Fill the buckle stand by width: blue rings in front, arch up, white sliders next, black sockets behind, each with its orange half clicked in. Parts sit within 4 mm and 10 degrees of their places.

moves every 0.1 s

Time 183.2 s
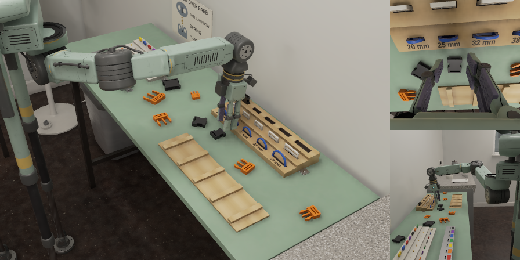C538 R519714545489599494548500412045e446648507

R501515500498500503500
R501517500499500504500
R501512500499500502500
R500509501
R500506501
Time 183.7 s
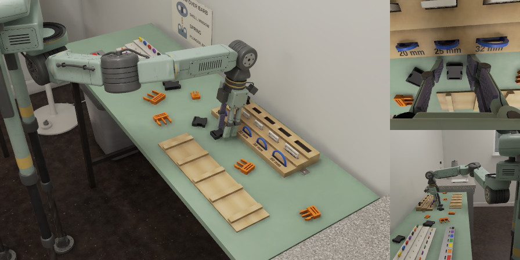C538 R519721545485599492548500412045e449651508

hold
hold
R500499500500500500480
hold
R500500500
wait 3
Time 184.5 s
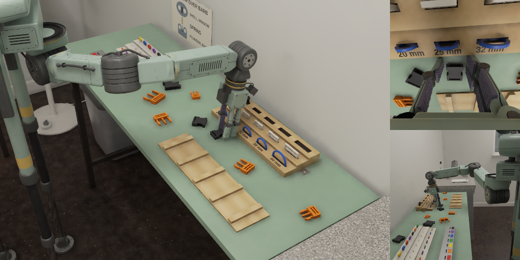C538 R519721545485599492548500412040e449652508

hold
hold
hold
hold
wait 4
R500499500
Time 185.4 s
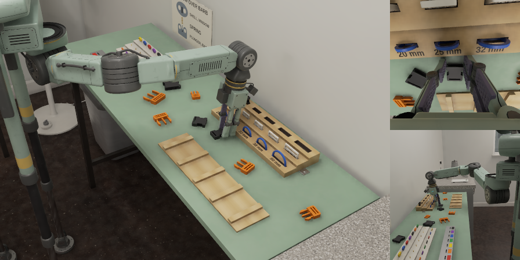C538 R519721545485599492548500412033e449652508

hold
hold
hold
R500491500501500499500
R500482500502500497500
R502475502505500491500
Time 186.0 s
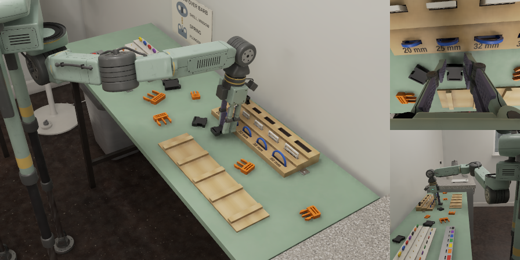C538 R520716545488599493548500412033e448650507

R505475504508500485500
R509475506510499481500
R512476508512499479500
R514478510513499478500
R515481511513499477500
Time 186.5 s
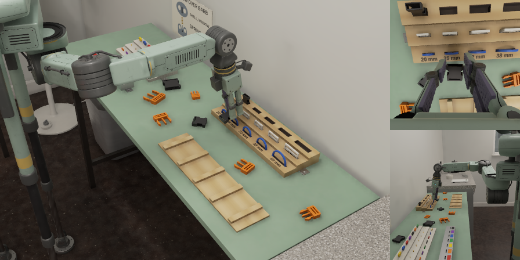C538 R525704549523597513549500413033e435647497

R516483512514499476500
R517486512513499477500
R517488512513498478500
R517490513513498478500
R517492513514499477500
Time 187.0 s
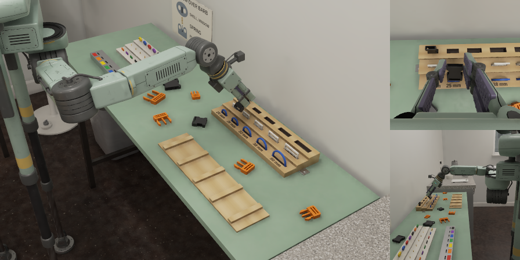C538 R533698555557575533551500414033e424657487

R517494512514499477500
R516497512514499477500
R514500510513499478500
R512503509513499479500
R509505507511499481500
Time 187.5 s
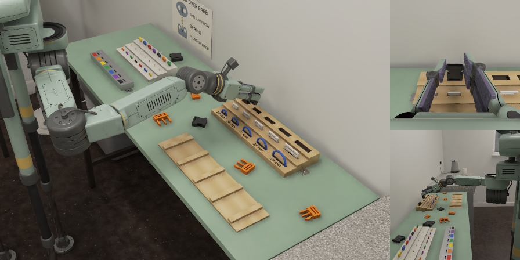C538 R541697561578539548553500415033e418678482

R506508505510499484500
R504508503508500487500
R503509502506500490500
R501508502504500493500
R500506500503500496500
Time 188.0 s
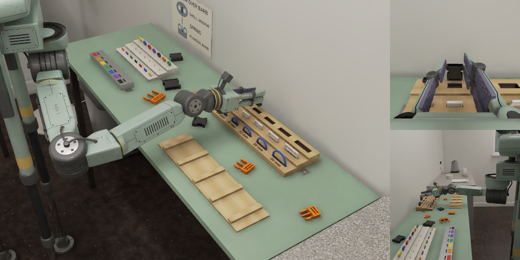C538 R542701562583518552553500415033e414699484

R500502500
hold
hold
R500501500
R500503500
R500505500
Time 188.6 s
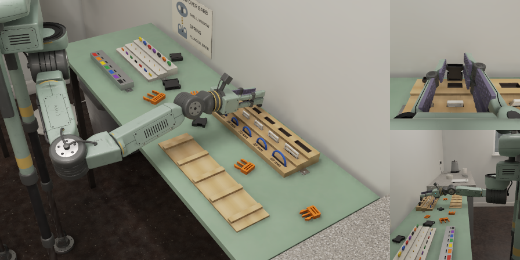C538 R542701562584517552553500415033e414701484

R500505499499500499500
R500505499
R500506500
R500506500
R500505500
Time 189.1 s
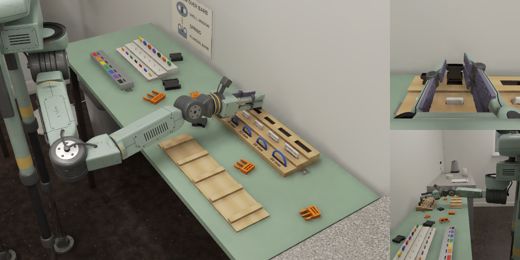C538 R542704562584517552553499415033e413703485

R500505499
R500505500
R501505500
R501504500
R500503500
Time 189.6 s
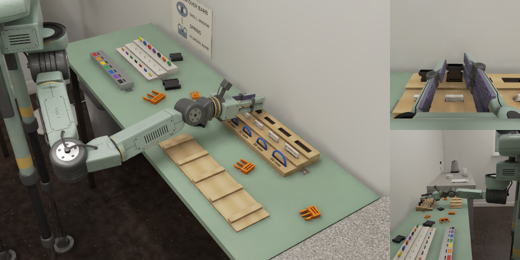C538 R543707562584517552553499415033e413705485

R499503500
R500503500
R500504500
R500505500
R500506500
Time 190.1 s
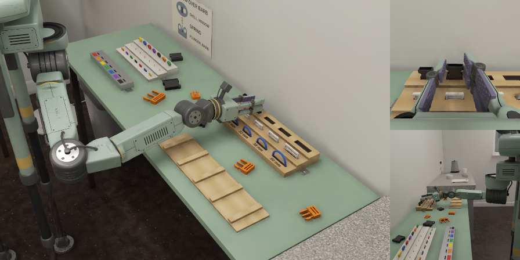C538 R542709562584517552553499415033e413706485

R500504500
hold
hold
hold
R500500500500499499510
hold
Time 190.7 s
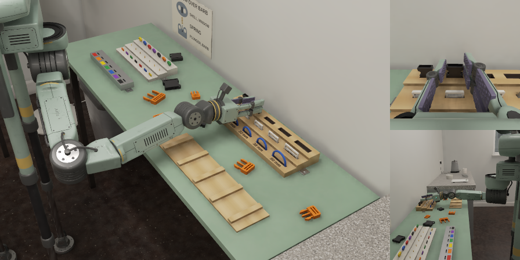C538 R542710562584516552553499415034e413706485

R500500499500500500500
R500500500
hold
hold
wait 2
R494496496
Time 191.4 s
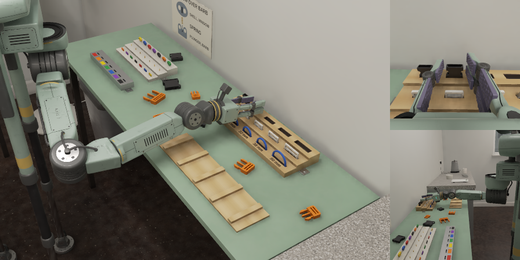C538 R542710562584516552553499415043e413706485

R488492493499501502500
R486491493496504507500e491494495
R489493496493507513500e500492497
R489496496491509517500
R486497496490511520509
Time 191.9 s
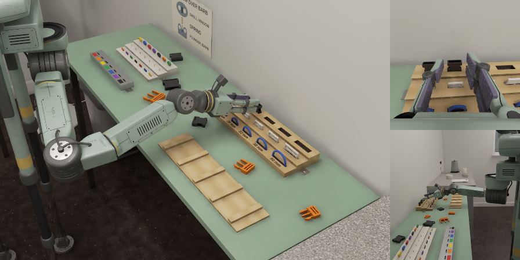C538 R536706559584533543546499411043e411701483

R483499496490512522500
R482500497491512523500
R481501498492511523500
R480502498493511523500
R479503499494512523500
